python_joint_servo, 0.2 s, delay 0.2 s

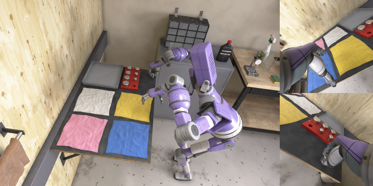R joints 8 91 41 130 76 -73 43, 453 -325 952, 0 0 -100, 100 0 0, 14, tips 15 31 124, 24 59 126, 6 61 125, -10 40 62. L joints 151 50 -75 122 88 -99 71, 455 140 1096, 0 0 -100, -100 0 0, 96, tips 15 12 123, 21 -106 124, 4 -106 125, -13 -107 122. Torso joints 310. Base. Camera 543 1015 1980, 0 -73 -69, -99 -9 9
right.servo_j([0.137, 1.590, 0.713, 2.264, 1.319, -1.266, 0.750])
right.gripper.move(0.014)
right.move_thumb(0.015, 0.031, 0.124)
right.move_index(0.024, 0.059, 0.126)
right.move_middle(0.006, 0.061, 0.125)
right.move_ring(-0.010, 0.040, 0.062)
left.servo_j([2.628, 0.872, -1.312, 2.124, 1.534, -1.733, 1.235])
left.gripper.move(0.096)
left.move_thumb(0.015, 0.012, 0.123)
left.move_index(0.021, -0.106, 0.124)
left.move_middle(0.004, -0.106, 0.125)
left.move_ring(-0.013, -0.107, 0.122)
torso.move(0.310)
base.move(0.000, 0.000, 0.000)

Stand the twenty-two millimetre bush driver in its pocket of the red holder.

right.servo_j([0.131, 1.764, 0.761, 2.189, 1.430, -1.231, 0.803])
right.gripper.move(0.000)
right.move_thumb(0.017, 0.052, 0.117)
right.move_index(0.022, 0.047, 0.122)
right.move_middle(0.006, 0.050, 0.120)
right.move_ring(-0.010, 0.041, 0.058)
left.servo_j([2.627, 0.872, -1.313, 2.124, 1.533, -1.732, 1.235])
